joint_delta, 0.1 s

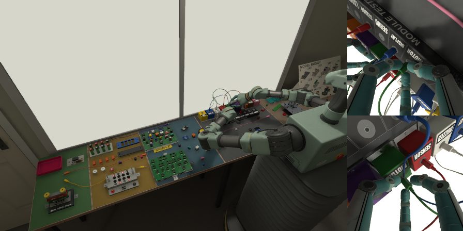R joints 66 22 -79 77 63 -53 41, 688 -27 74, 57 39 -72, 59 42 69, 21, tips 0 -18 146, 16 10 147, -16 10 147. L joints 54 34 -73 101 52 -60 55, 596 68 51, 57 -41 -71, -62 36 -70, 14, tips 0 13 144, 15 -6 146, -14 -7 146. Torso joints 428. Base. Camera -338 821 1099, 70 -25 -67, -35 -94 -2

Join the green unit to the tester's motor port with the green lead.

R512502502509513484507499t500499501i499499500m500500500 L514502503512518482508505t500503502i501498501m499499500 B500500500
